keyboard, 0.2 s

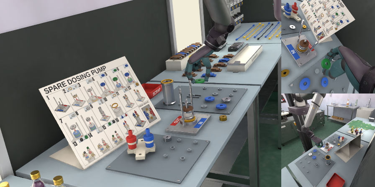R 183 428 1335, 0 100 2, -100 0 10, 36, tips 15 21 124, 24 72 125, 6 72 125, -10 43 56, -22 42 51. Base. Camera 1369, -4 32 95, 99 13 0

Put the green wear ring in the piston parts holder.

> d5 f29 w7 e4 x14
